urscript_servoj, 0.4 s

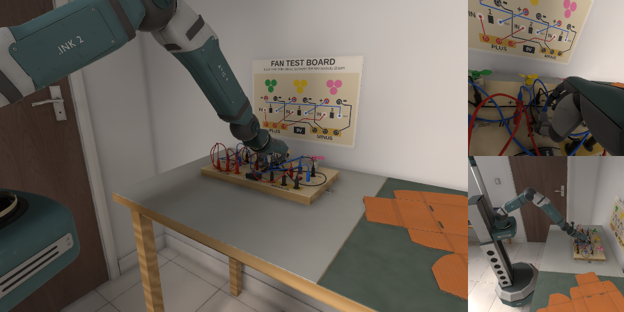R joints 24 54 88 -12 37, 725 -255 50, 43 21 -88, 60 -79 10, 8, tips 17 30 106, 18 64 108, 6 43 74. Torso joints 597. Base. Camera -124 -415 364, 90 30 -31, 31 -95 -3
servoj([0.4117, 0.9359, 1.5423, -0.2127, 0.6526])
rq_move(233)
set_thumb([0.017, 0.030, 0.106])
set_index([0.018, 0.064, 0.108])
set_middle([0.006, 0.043, 0.074])
set_torso([0.597])
set_base([0.000, 0.000, 0.0000])

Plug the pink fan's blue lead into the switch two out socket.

servoj([0.4043, 0.9335, 1.4235, 0.0465, 0.3846])
set_index([0.018, 0.063, 0.108])
set_middle([0.006, 0.044, 0.074])
set_base([0.000, 0.000, 0.0005])
